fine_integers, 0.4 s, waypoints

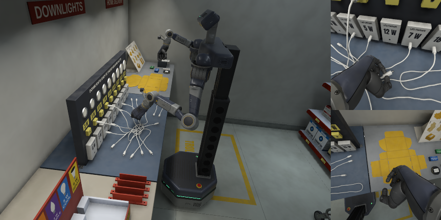R 357 -386 302, -27 51 -82, 69 -49 -53, 10, tips 17 29 106, 18 65 108, 6 43 75, -10 41 66, -21 39 59. L 466 168 51, 4 -53 -85, -79 -54 30, 1, tips 20 -35 106, 18 -57 108, 7 -45 62, -10 -43 56, -22 -42 51. Base. Camera 227 1400 850, 3 -86 -50, -99 -8 8
35658,-38644,30203,-22889,-10790,405,962,1725,2936,10609,1768,6488,10756,610,4309,7455,-964,4057,6588,-2105,3902,5941,46563,16836,5134,23660,-11405,3749,65,2017,-3544,10556,1845,-5675,10783,660,-4542,6219,-1007,-4295,5551,-2208,-4220,5081,0,0,0

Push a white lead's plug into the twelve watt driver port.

35652,-38650,30208,-22885,-10787,408,945,1751,2986,10560,1708,6473,10785,601,4323,7420,-1020,4048,6553,-2081,3897,5938,50043,17714,5427,25252,-5635,4595,0,2116,-4743,9950,2052,-4632,10157,662,-4545,6211,-1037,-4238,5569,-2171,-4224,5094,-7,4,0
